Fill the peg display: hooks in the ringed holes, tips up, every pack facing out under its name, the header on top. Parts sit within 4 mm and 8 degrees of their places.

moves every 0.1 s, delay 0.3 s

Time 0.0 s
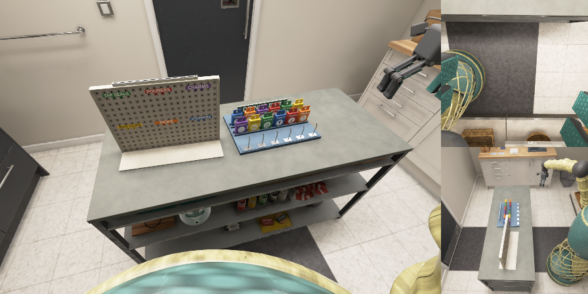C546 R615564355500600500600500496112e529458287

hold
R500497500
R499491500e500491500
R499483500e500482500
R499476499e500478499
R500474499e499479498
R500477500e499480499
R500480500e500480500
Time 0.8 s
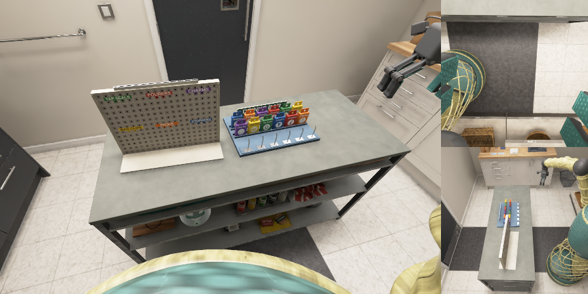C546 R615563355500600500600500496112e529458286

R499481500e500480500
R499481500e500480501
R500486500e501481503
R500494500e501489503
hold
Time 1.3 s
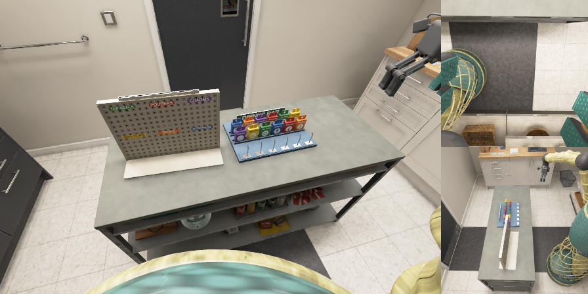C546 R615562355500600500600500496112e528459286

hold
hold
hold
hold
Re510494492
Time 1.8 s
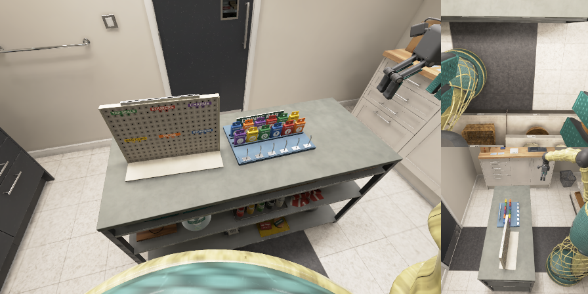C546 R615564355500600500600500496112e529458287

R500500500e519489485
Re521489483
hold
hold
hold
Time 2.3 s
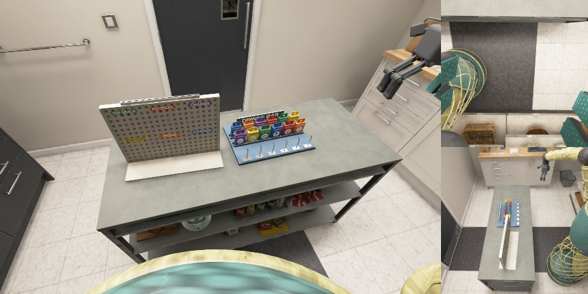C546 R615564355500600500600500496112e535455282

hold
hold
hold
B500500498
B499500490
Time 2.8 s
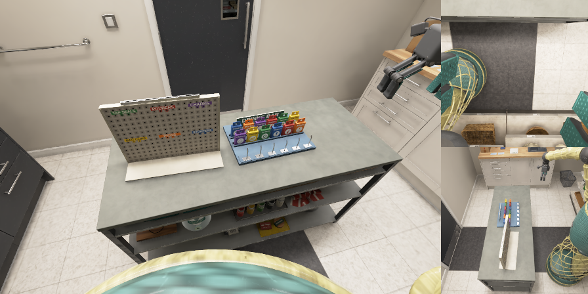C546 R615564355500600500600500496112e536454281

B497500478
B495500464
R502499497 B493500452
B492500443
R501500498 B491501435
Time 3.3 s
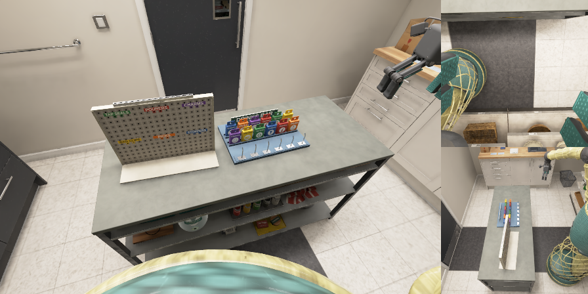C546 R615564355500600500600500496112e536454281

B490501428
B490501426
B490501426
R499499500 B490501427
B490501430
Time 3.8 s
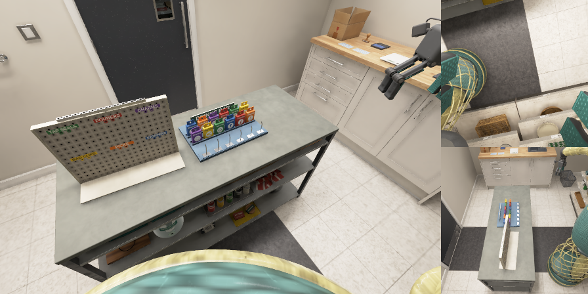C546 R616564355500600500600500496112e536454281

B491501437
B493501446
R498500501 B494500457
B496500468
B497500480
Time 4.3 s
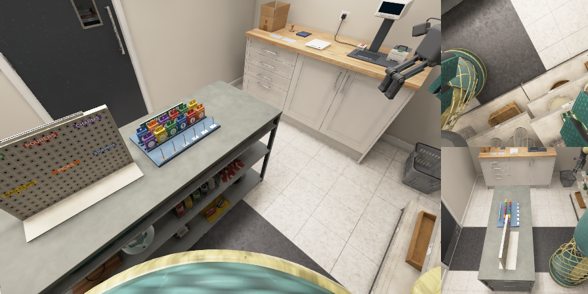C546 R616564355500600500600501496112e534454283

R498499501 B500500492
R498499502 B509500500
B522500501
B535500500
R500503505 B546500499
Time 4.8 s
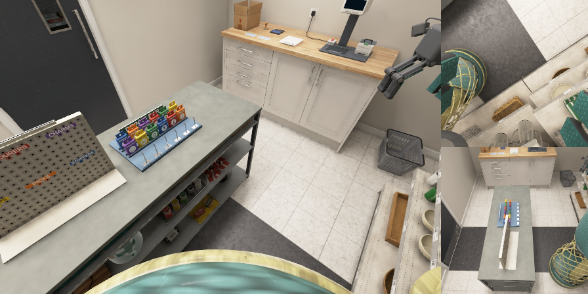C546 R615564355500600500600500496112e536454282

B553500499
B556500499
B557500500
B554500500
B548500500
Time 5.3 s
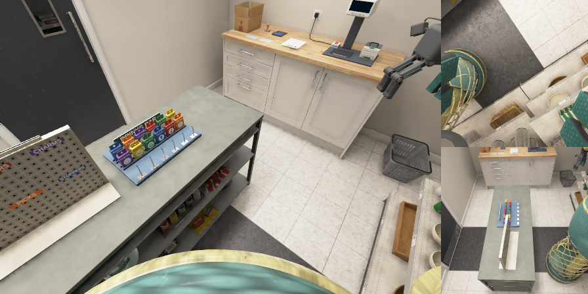C546 R615564355500600500600500496112e535454282

B537500500
B525500500
B511500501
B503500505
B500500515
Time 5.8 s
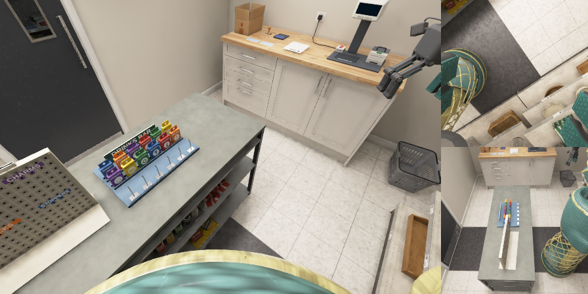C546 R615564355500600500600500496112e535454280

B499500526
R498501503 B499500537
B500500546
R498499500 B500500555
R498499500 B499500563
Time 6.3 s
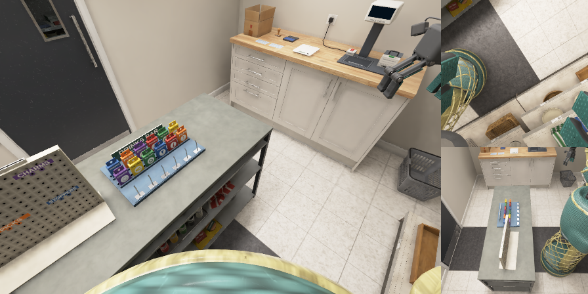C546 R615564355500600500600500496112e535454281

B499500568
B500500573
R499500500 B500500576
B500500578
B500500578
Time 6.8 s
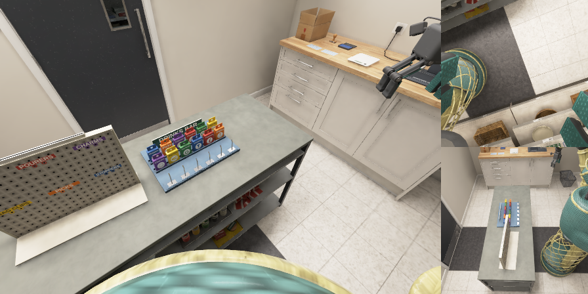C546 R615564356500600500600500496112e535454282

B500500578
B500500575
B500500570
B500500563
B500500556
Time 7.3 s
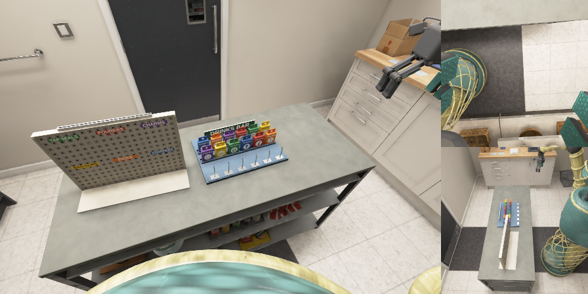C546 R615564356500600500600500496112e535454282

B500500547
R501500499 B500500539
B500500528
R501499499 B500500517
R502499498
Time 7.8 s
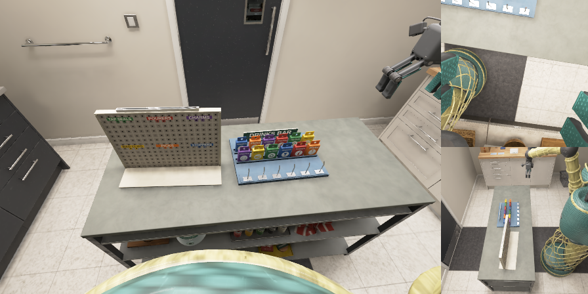C546 R615564356500600500600500496112e536454281

hold
hold
R499500500
hold
hold
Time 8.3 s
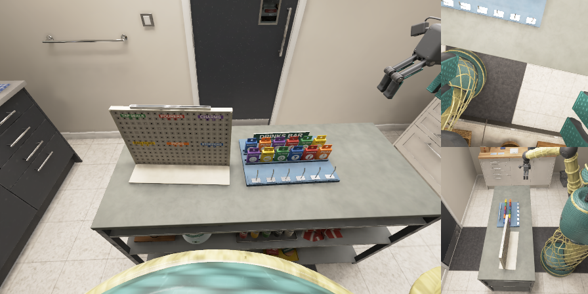C546 R616564355500600500600500496112e536454282

hold
R499502500500500500492
R491512503499500500500
R482524506497499500482
R474533510496499500500
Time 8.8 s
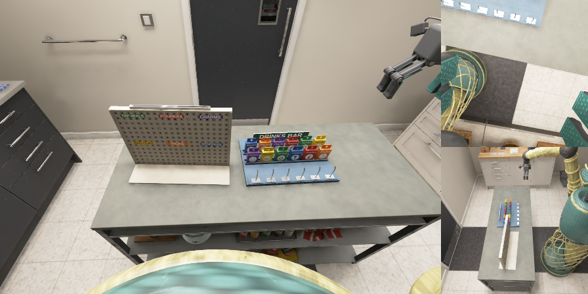C546 R615564355500600500600500496110e536454282

R470539512495499500485e484516526
R469542511495499500500
R469543511495499500487e491515524
R469542511495499500500e504510518
R469542510496499500488e508509518
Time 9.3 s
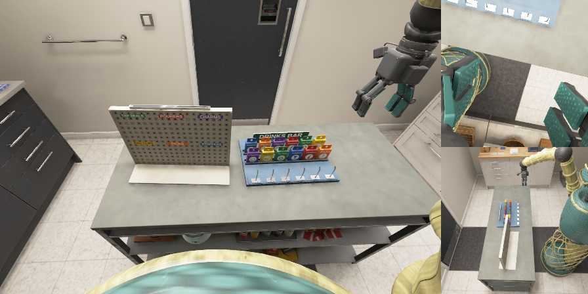C546 R602583360500600492600500498079e529461293

R469541510496499500500e503512521
R468542511496500500492e507514522
R468542512496499500500e507516523
R469541511495499500500e510517524
R469541511495499500500e504520527
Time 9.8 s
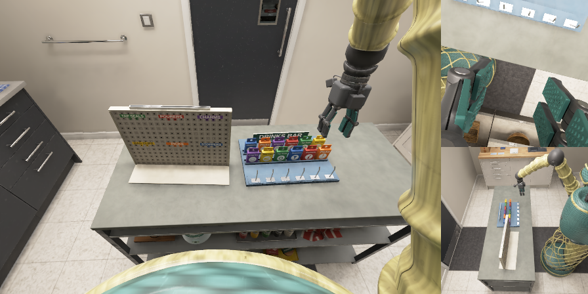C546 R586604366501599484600499499054e530467302

R469542511495499501500e504523528
R469541511495499501500e504524528
R469541511495499500500e497528528
R469541510495499500500e499529528
R468542510495499500500e503530527
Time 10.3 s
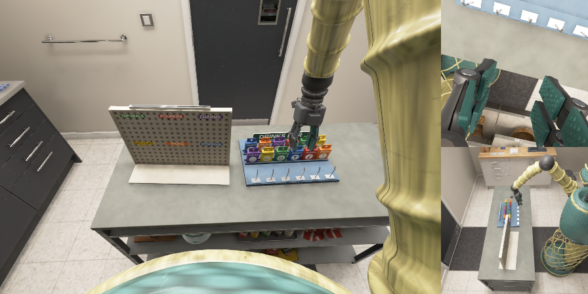C546 R568629372501596473600500501050e533480320

R469541511496499500500e496533526
R469542511496499500500e497535526
R468541511495499500500e502536526
R469540510495499501500e499536523
R476533508497500501500e501530518
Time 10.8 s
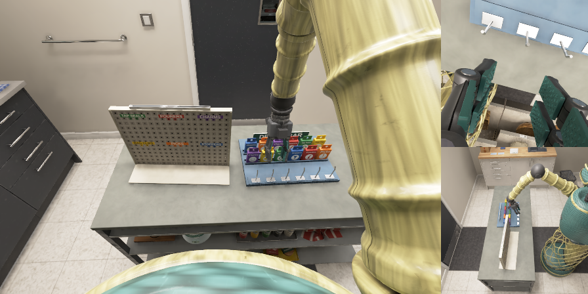C546 R551652378502593464600499504050e531498335

R483522506498500500500e507520513
R491510503e508510507
R498503500
hold
hold
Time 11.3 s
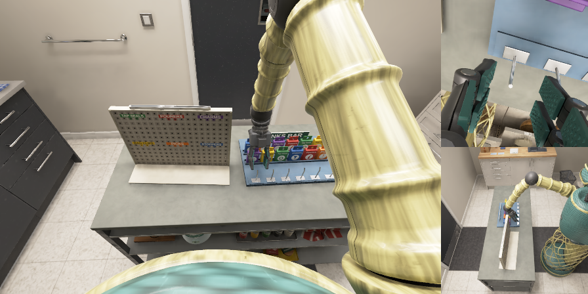C546 R539667382502590457600500504050e533512344

hold
hold
R499515498500500500482
R499529497500499500468
R499532497
R499527498
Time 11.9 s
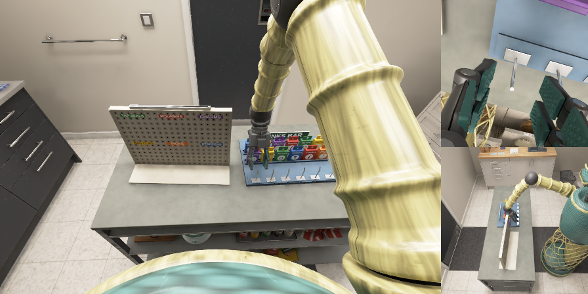C546 R539668383502591458600500504050e533514345

R499515497501500501500
hold
hold
R500500500500500500482
hold
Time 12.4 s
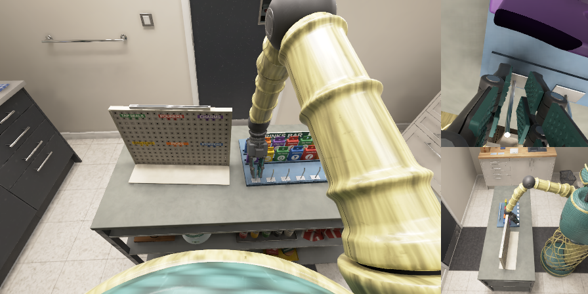C546 R539681381502591458600501505018e534522348

hold
hold
hold
hold
R499484500
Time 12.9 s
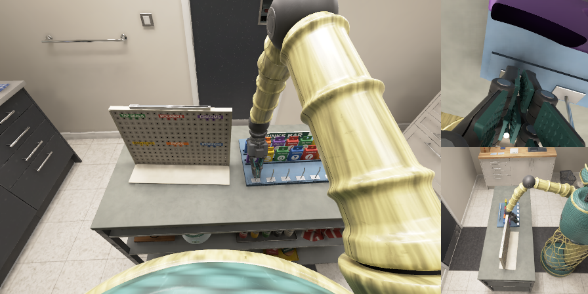C546 R539681381502591458600501505003e534522348

R496470499501500501500
R486473496506500505500
R476487494510500510500
R472497494512500513500
R470502495514501514500
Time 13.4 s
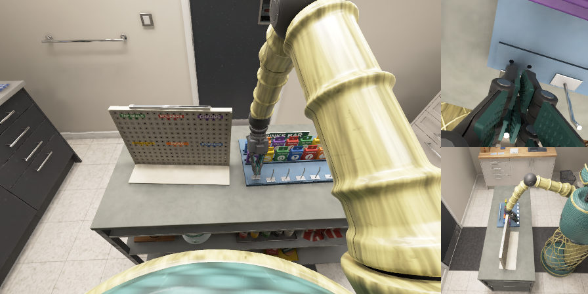C546 R537673381500592460600502505003e534516346

R468502495515501514500
R466502493515501513500
R466502494515501513500
R465503495515501513500
R465504495515501512500
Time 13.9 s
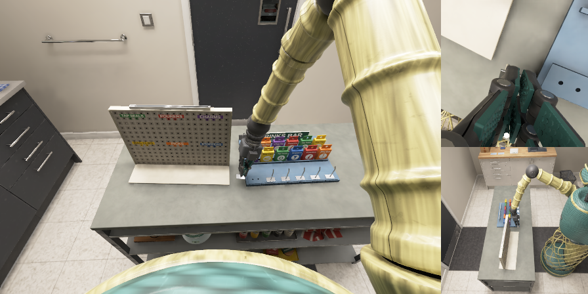C546 R519672378477596487597525509003e553506342

R464504494516501511500
R461503494517502510500
R460503494517503510500
R459503494518503509500
R458503494518503507500e517547515
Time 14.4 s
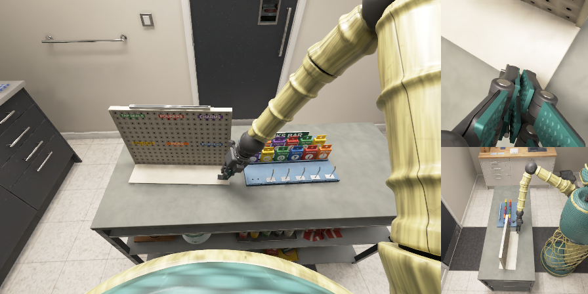C546 R502673375459591512591539516003e572512344

R456502494518504506500e500545516
R453502494519505505500e482542517
R450501494519505503500e462536517
R449500495519506501500e445529515
R448497496518508498500e431522511
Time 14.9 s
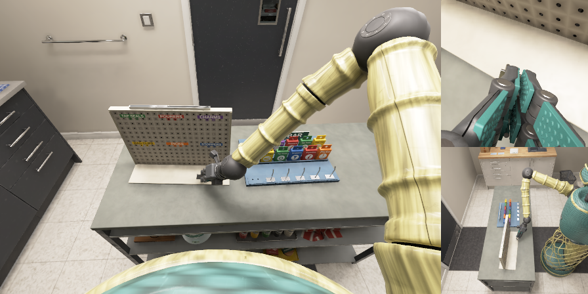C546 R479675372451576543587543523003e581533351

R445494496517509496500
R445490498516510495500
R445488500515511493500
R446484501513511491500e433512491
R447481502511512490500e457530496
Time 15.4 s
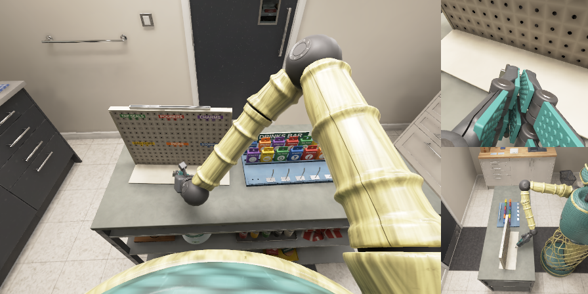C546 R448672371462557573592531523003e542546357

R450479505509513489500e470543499
R452478508508512489500e473547498
R457479515507511489500e472542495
R465482522506509491500
R480489527504505495500e492522498
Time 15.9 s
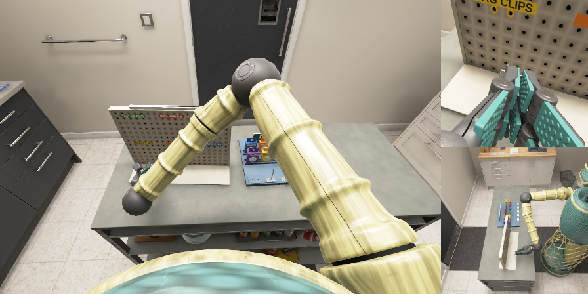C546 R421661373491547588599509505003e517562354

R493495526
R502501518
hold
R499500499
hold
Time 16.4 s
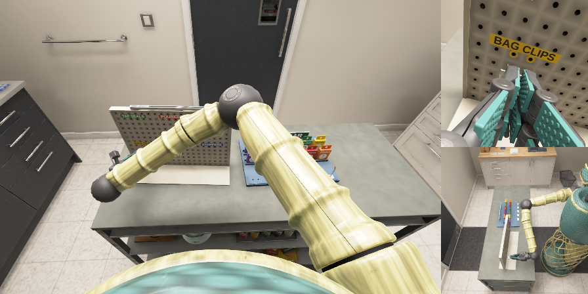C546 R411657385503542591600500497003e512572353

hold
R502499502
R502498503500501500500
R501498504
R501499505
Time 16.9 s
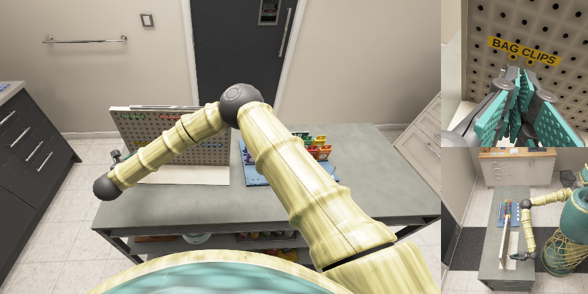C546 R412657386503542591600500497003e512572353

R501500506
R501500505
R500499504
R500499503
R500500503
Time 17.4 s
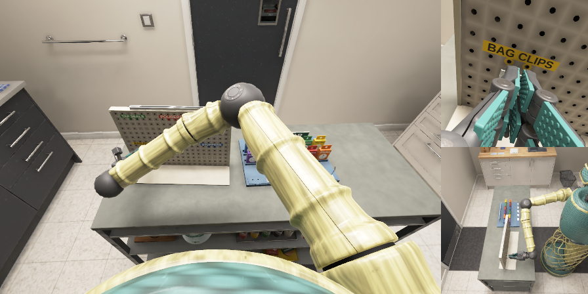C546 R412656388504542591600500496003e513572354

R500500502
R500500502
hold
R500500501
R500499502
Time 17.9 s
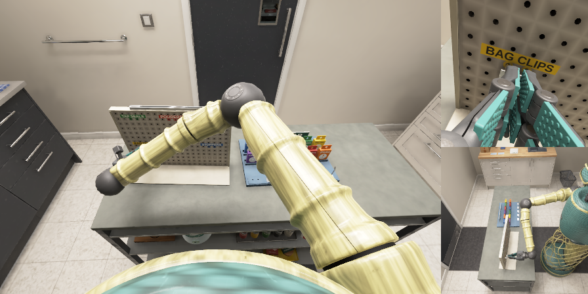C546 R413656390504542591600500496003e514571354

R500499503
R500499504
R500499505
R500499505
R500499504
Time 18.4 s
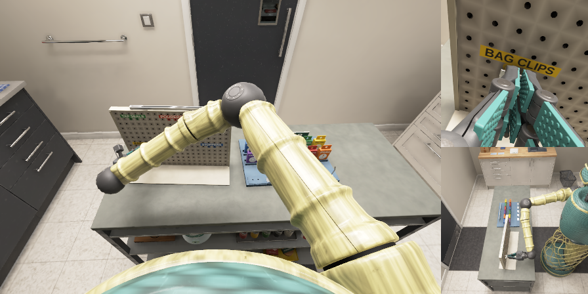C546 R413656391504543590600500496003e514571354

R500499503
R500499502
R500500502500500500516
hold
hold
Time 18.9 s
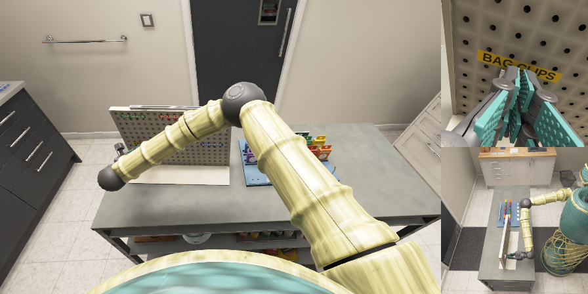C546 R413656394504543590600500496003e514571354

hold
hold
hold
R500493486e500499500
R500486471
R504481462
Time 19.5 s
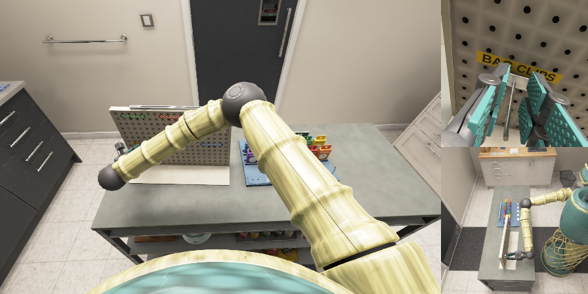C546 R413656394504543590600500496022e514571354

R512480462499500500504
R527485477492500500500e529489508
R542491495486500500508e552491513
R551495505483500500500e565489513
R554496505483499499504e566488509
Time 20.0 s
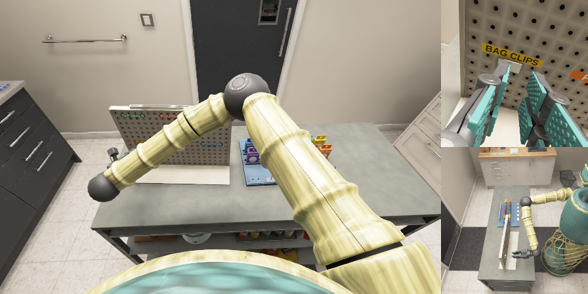C546 R416648378503545589600500497025e516566355

R554497504483499499500e569491506
R554497504483500499504e568492502
R555499505482500499500e567494498
R555500505481500500504e569498495
R555501504482500500500e566499492
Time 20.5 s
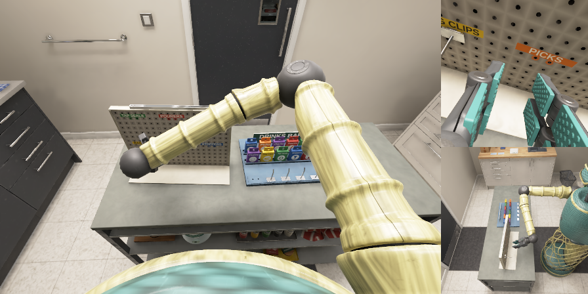C546 R446644379502571570600499499039e555559360

R555502504482500499504e564500489
R555505503481499499500
R554505503481499499503
R554506503481500500500e552505482
R553507503482500500500e549508481
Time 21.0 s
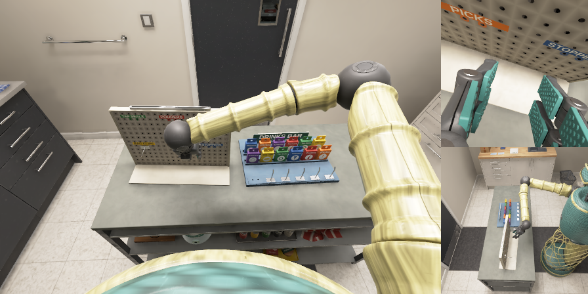C546 R473646381502589546600498500047e584559356

R554508503483500499500e547508480
R553509502484499499500e540508481
R552511501484499499500e537510481
R552512502484500499500e534510481
R553514502484500499500e532512481
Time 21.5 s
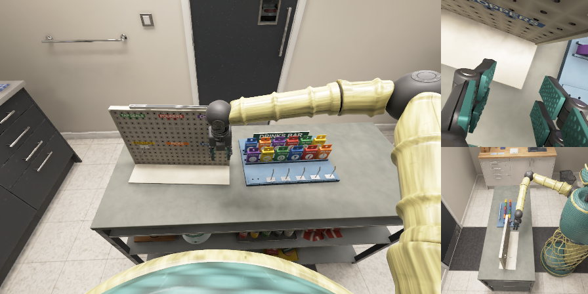C546 R505649382501599512600499503050e616562343

R552515501485499500500
R551516501485499499500
R549518500484500499500
R548519500484500499500
R547520500485499499500e512514491
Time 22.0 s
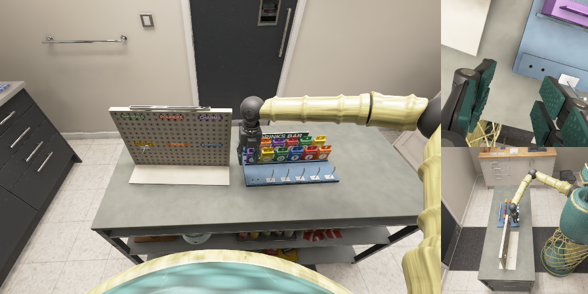C546 R533658382501598483600500504050e632569333

R538516500488499499500e508513494
R526512499492500499500
R513505500496500499500
hold
hold
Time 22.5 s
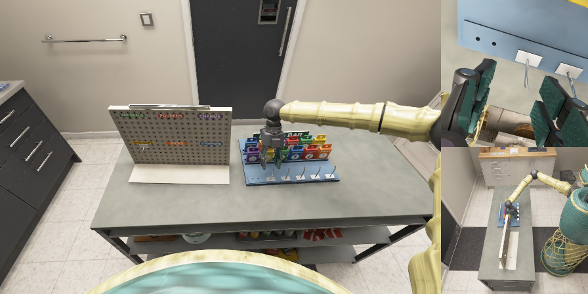C546 R555665382501591459600501505050e638573328

hold
R500515500500500499481
R501529500500500499468
R500531500
R500525500
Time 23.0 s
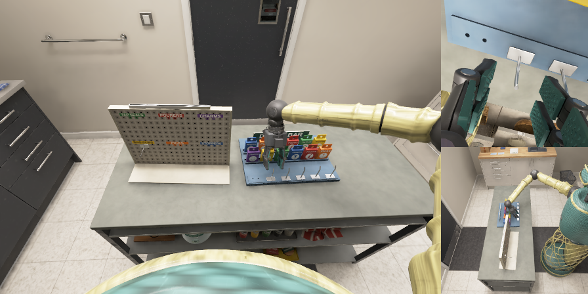C546 R556666382502591458600500505050e638573329

R500514499
hold
hold
R500500500500500500482
hold
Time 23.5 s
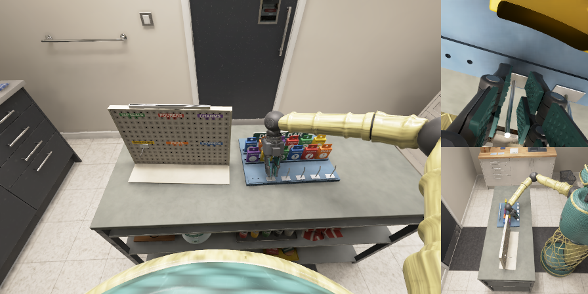C546 R557679382503591458600500505018e636579330

hold
hold
hold
hold
R498483500
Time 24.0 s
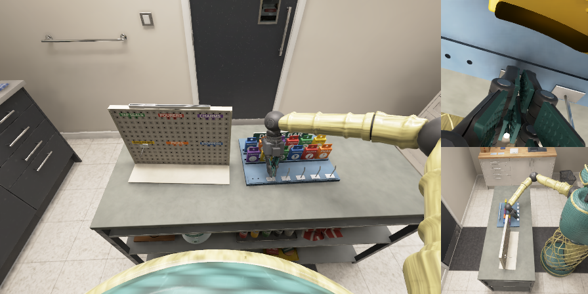C546 R557679382502591458600500505003e636579330

R494468500501500500500
R479467500506500500500
R463474499511500500500
R452478500514500500500e490487508
R448480500515501501500e487490510
R447482499516501501500
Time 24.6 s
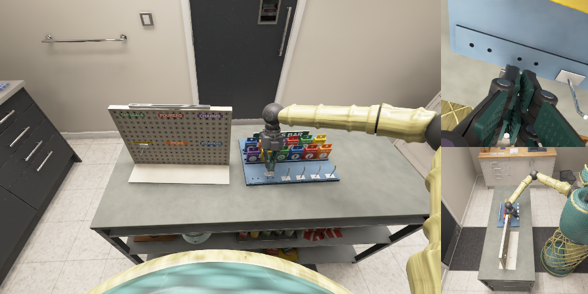C546 R548667382503594466600499505003e635572331

R447481499516501501500
R446481498515500501500
R447481498515500501500e471488517
R447481498515501501500e469489517
R448482498514501501500e464487518
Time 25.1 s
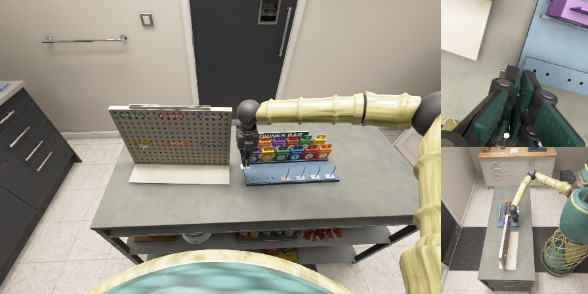C546 R520657382502600495600498504003e624565339

R448481499514501500500e462484518
R447481498515500500500e457486518
R447481497517500501500e456486516
R447480497518501501500e453485515
R447480497519501501500e448486514
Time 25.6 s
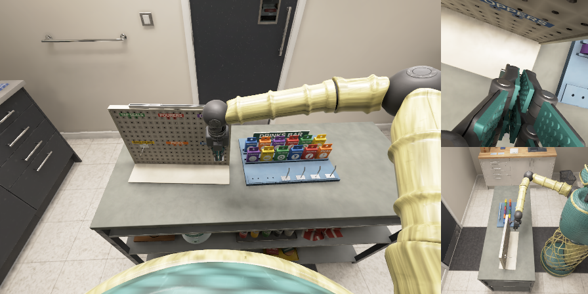C546 R491646381502598522600497502003e604557349

R447480498519500501500e445487512
R447480498518500500500e442485509
R448481497518501500500e440487507
R448481496518501501500e439489504
R448479497518500501500e440489501
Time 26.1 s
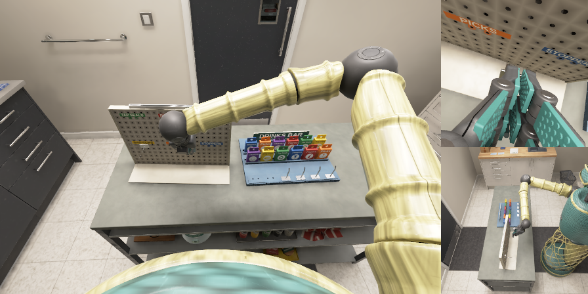C546 R465637380502586551600498500003e582551355

R448480497518500500500e439490498
R448480496518501500500e436489494
R448480496517501500500e437491491
R449480497516500500500e440493488
R455483504515500501500e449495488
